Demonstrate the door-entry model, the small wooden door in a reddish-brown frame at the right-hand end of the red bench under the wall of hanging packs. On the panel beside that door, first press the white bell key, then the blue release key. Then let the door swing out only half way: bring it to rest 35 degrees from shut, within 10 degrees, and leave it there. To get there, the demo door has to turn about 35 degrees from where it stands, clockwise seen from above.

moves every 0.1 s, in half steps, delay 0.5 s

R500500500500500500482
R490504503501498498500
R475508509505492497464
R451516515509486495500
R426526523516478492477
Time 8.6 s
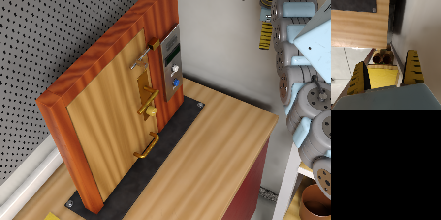C550 R565735517499600502524498597092e565666459

R412532525522474492500
R407534519524472496473
R414530509524474501500
R431532497523478506500
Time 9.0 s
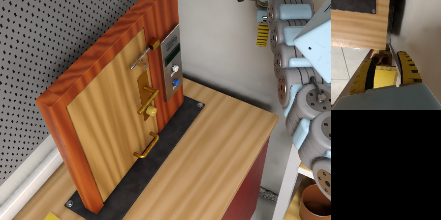C550 R559737519501600506518494598055e561669458

R442528490522480507480e487590452
R445526485518482509500e496566454
R446520481519484512500e510566455
R452522477519484512500e526576460
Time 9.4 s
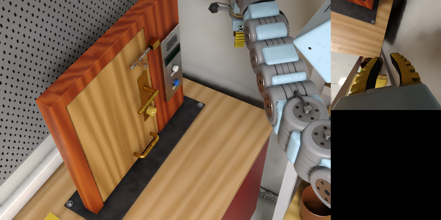C550 R539744523501598521498479598020e547682452

R450524473519482512500
R448522472519482515500
R443526466519482518500
R440528463520480520500
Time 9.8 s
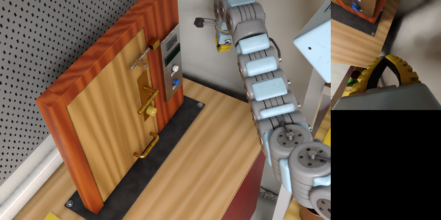C550 R528748520492594533488467594000e546695445

R440528460520480523500
R445524460518480522500
R455520467515484520500
R469514478510488516500
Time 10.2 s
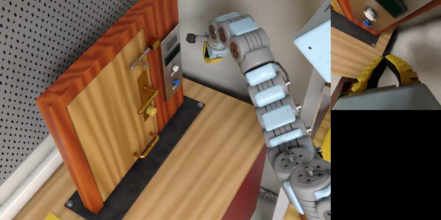C550 R515754513477586545480451585000e555715435

R483506489507494511500
hold
hold
R502500501
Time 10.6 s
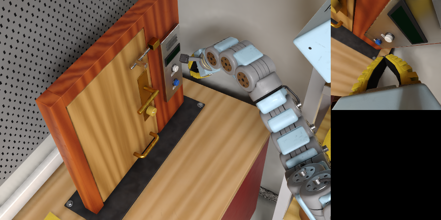C550 R503759505459575551477437574000e562729428

hold
R498504503
R489512514
R482516524
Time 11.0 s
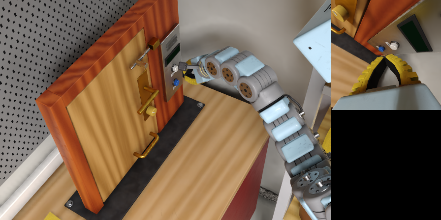C550 R501760503454572552478434572000e564732426

R477512523
R476506517
R479498514501500498500
R485500509
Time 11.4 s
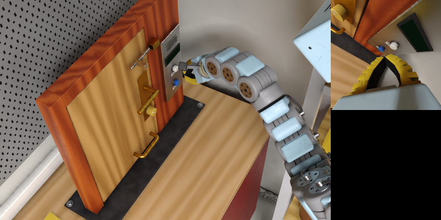C550 R500761505454572552478434572000e562732427

hold
R495500503
hold
hold
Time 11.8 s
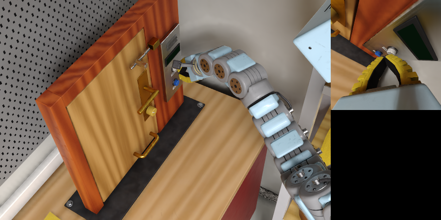C550 R495763509454572552477434572000e555731429

R511504493
R528514484
R534542479
R526562483
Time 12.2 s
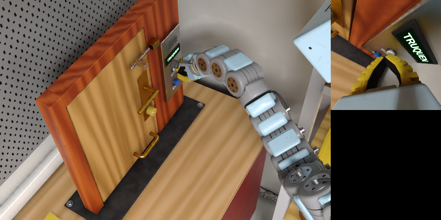C550 R495763509454572552477434572000e555730429

R505564497
R487558510
R476538514
R476518512
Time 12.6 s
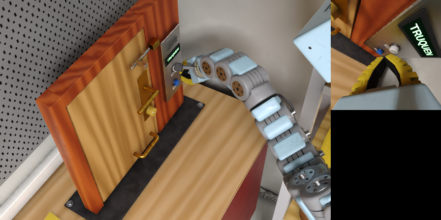C550 R499766507454572552477434571000e558733427

R477506513
R483502512
R489498507
hold
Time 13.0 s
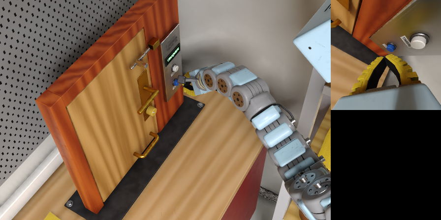C550 R498780507454572552477434572000e558740425

hold
R510502485
R521506463502498501525
R522518433504488501500
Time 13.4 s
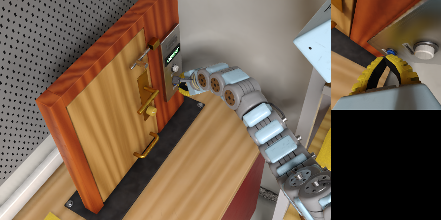C550 R495781509454572552477434572000e553739426

R517528414508476503531
R499536400509468505500
R479538400511466506500
R460542402511464506500e528546451
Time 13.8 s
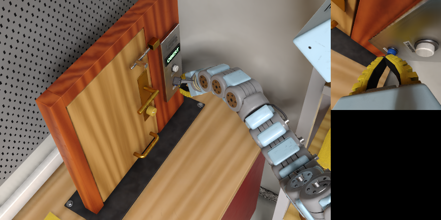C550 R497781505454571552477433571004e558742424

R448546411511462506500
R435548421511462506500
R426550435511464506500
R423552455511470506500
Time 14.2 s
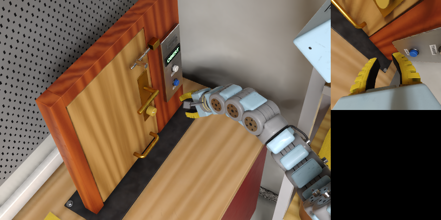C550 R497788485442567547465428559035e571754411

R423552472509474505500
R433542491506484502500
R452532503
R466526504
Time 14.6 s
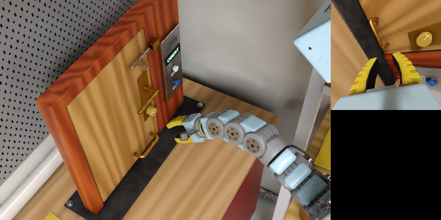C550 R483798468428561535454422541035e569762404

R474518507
R486510505
hold
hold
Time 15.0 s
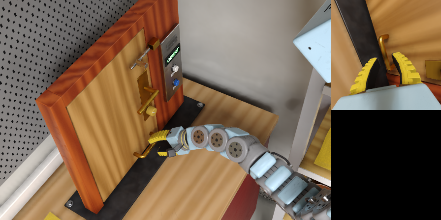C550 R469808465423557528451419532035e556765404

R500500500501500498464
hold
hold
hold
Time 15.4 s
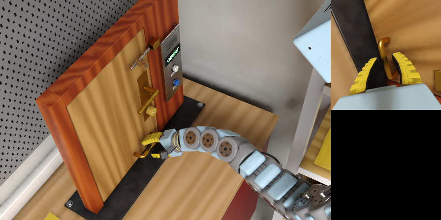C550 R465811466423558528451419532035e552765405

hold
hold
hold
R504504498500504500500
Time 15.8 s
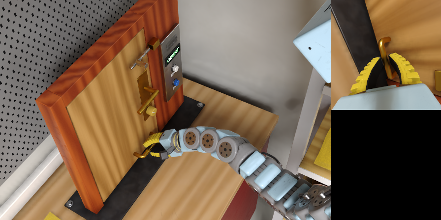C550 R465811466424558528450419531012e552764405

R512504491500508500500
R524504478498518499500
R534504466498524499500
R538506458497526500500
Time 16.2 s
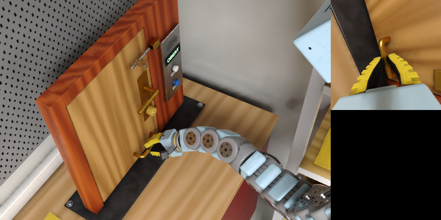C550 R466810466424558528450419531010e552764405

R536506454497526500500
R534506450497528500500
R531506448499530502500
R527506445499530502500e495530409
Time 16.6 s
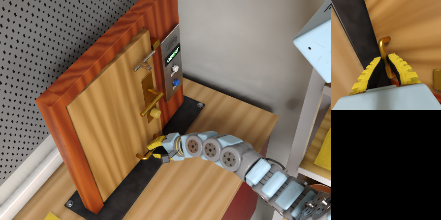C550 R471810461428558538454419537010e559768397

R523506444499530502500e484524406
R518504448499528502500
R514504453497524500500
R507504465497518500500
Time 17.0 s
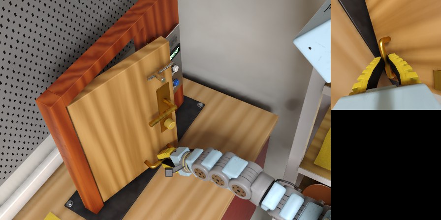C550 R479810450438558553464419546010e565774381

R503504477500512500500
hold
hold
hold
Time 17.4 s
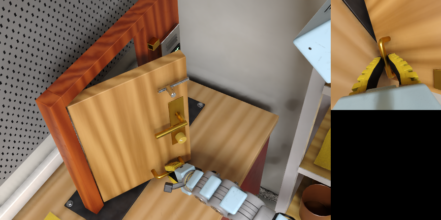C550 R484810439449558564474419552010e562778365

R500500497
hold
hold
R499500502
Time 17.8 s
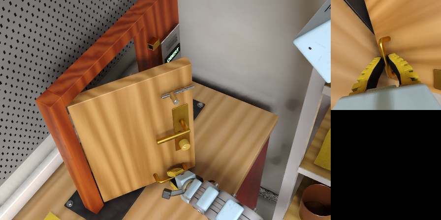C550 R485810435454558567477419554010e559778355

R500500500
hold
hold
hold
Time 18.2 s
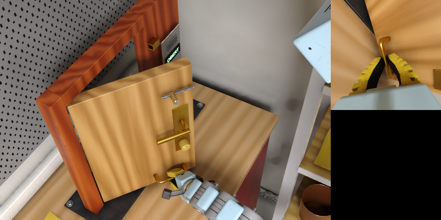C550 R485810435454558567477419554010e558778355

hold
R500500500500500500529
hold
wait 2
R502496494
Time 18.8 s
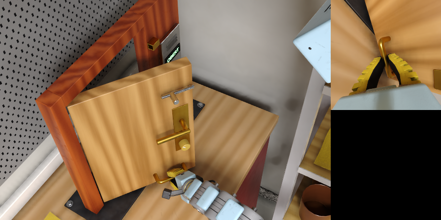C550 R485810435454558567477419554010e559778355

R510486480497500500500
R523470464494500498540
R536452447491500493540
R539446444489502491540
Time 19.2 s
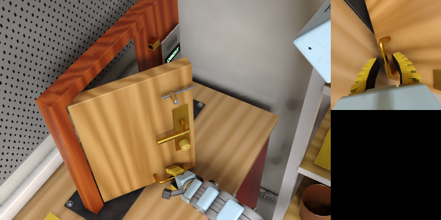C550 R485810435454558567477419554036e559778355

R530456458492502494540
R516470477495500496523e508488496
hold
R501498498
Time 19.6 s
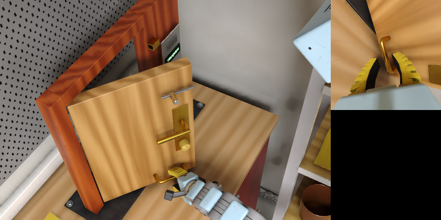C550 R489805429454560565477421557042e563775350

hold
hold
hold
hold
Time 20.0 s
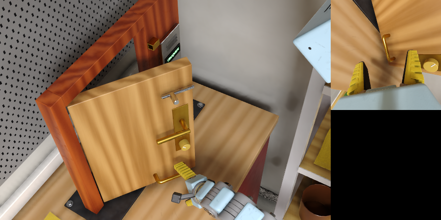C550 R494797421457566562474425561092e565773347

hold
hold
hold
hold
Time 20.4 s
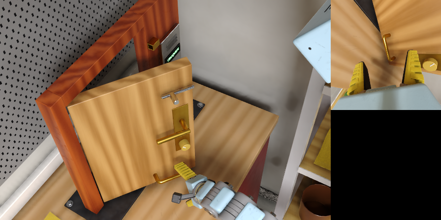C550 R494797421457566562474425561092e565773347

hold
hold
hold
hold
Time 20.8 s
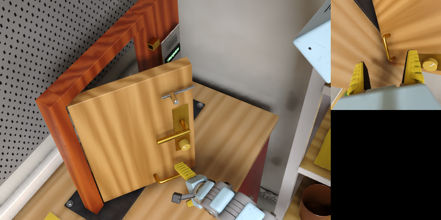C550 R494797421457566562473425561092e565773347

hold
hold
hold
hold
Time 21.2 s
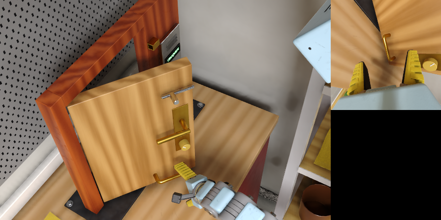C550 R494797421457566562473425561092e565773347

done
